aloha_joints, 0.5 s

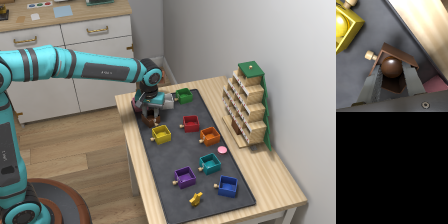R joints -22 3 114 0 63 -46, 606 216 33, 0 -1 -100, -93 38 0, 34. Camera 487 -849 1050, 13 72 -68, 98 -18 -1
[-0.380, 0.054, 1.995, -0.007, 1.092, -0.800, 0.31]

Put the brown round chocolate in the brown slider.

[-0.371, 0.073, 1.972, -0.002, 1.101, -0.147, 0.28]
